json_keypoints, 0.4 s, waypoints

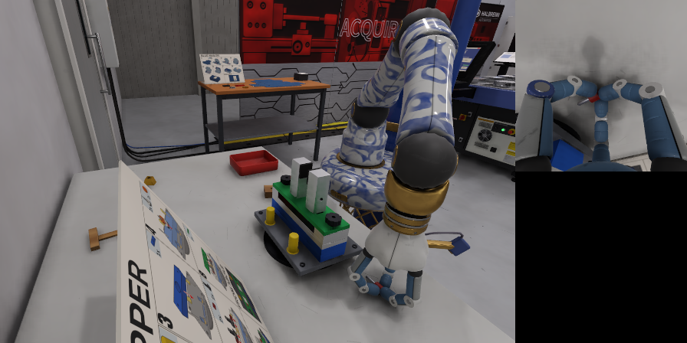R 516 308 2, 0 0 -100, 97 23 0, 6, tips 0 -15 133, 5 3 131, -11 7 133. Base. Camera 899 411 394, -60 -67 -44, -75 66 2
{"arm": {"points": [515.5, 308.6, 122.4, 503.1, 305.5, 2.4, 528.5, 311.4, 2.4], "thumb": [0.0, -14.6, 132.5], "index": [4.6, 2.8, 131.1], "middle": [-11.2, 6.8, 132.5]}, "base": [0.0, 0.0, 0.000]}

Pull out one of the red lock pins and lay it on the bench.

{"arm": {"points": [516.1, 308.8, 122.9, 500.7, 304.1, 2.9, 531.2, 311.3, 2.8], "thumb": [0.0, -17.4, 132.8], "index": [7.4, 4.5, 131.2], "middle": [-13.9, 8.4, 133.0]}, "base": [0.5, 0.1, 0.000]}
